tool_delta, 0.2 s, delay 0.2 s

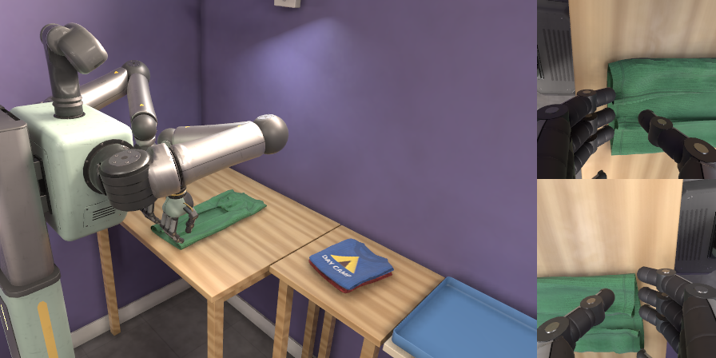R -226 715 1085, 6 99 13, -70 13 -70, 24, tips 0 -22 145, 23 20 147, 0 20 146, -23 20 146. L -313 715 1179, 14 99 6, 69 -14 71, 24, tips 0 22 145, 23 -20 147, 0 -20 147, -23 -20 147. Base. Camera 788, 3 43 90, 100 -6 0

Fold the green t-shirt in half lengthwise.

R500500500500500500501t500500500i500500500m500500500r500501500 L500500500500500500501t500500500i500500500m500500500r500500500 B497503538
